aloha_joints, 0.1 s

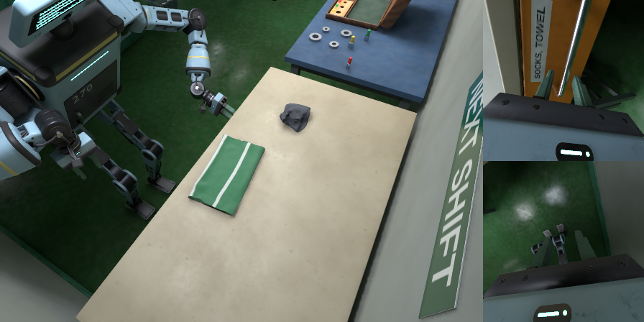R joints 132 67 -95 139 99 -92 83, 347 -268 957, 1 -1 -100, -20 -98 1, 44. L joints 74 62 -97 111 -33 -56 23, 519 322 723, 92 1 -40, -40 1 -92, 36. Torso joints 388. Base. Camera 1056 -452 1730, -32 47 -82, 86 50 -5
[1.284, 1.077, -1.688, 1.933, -0.579, -0.982, 0.408, 0.33, 2.301, 1.173, -1.651, 2.422, 1.726, -1.603, 1.444, 0.40, 0.388, 0.000, 0.000, 0.000]

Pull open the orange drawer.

[1.284, 1.075, -1.687, 1.931, -0.578, -0.980, 0.408, 0.00, 2.302, 1.174, -1.651, 2.422, 1.726, -1.603, 1.444, 0.40, 0.388, 0.000, 0.000, 0.000]
